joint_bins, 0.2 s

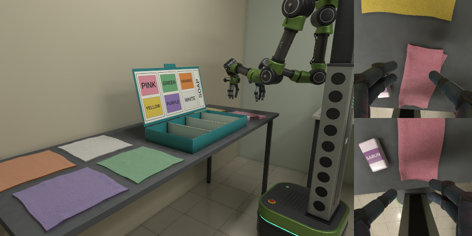R joints -35 -7 116 33 -88 125, 347 35 143, 0 -2 -100, 8 -100 2, 51, tips 0 -34 145, 12 33 146, -12 33 146. L joints -13 13 92 37 -91 114, 539 50 142, 0 1 -100, 8 -100 -1, 51, tips 0 35 145, 12 -33 147, -12 -33 146. Torso joints 704. Base. Camera -414 1591 399, 69 -69 -23, -71 -71 0

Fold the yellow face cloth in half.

128 128 128 128 128 128 103 128 128 128 128 128 128 128 128 128 128 128 128 128 128 128 103 128 128 128 128 128 128 128 128 128 128 128 130 127
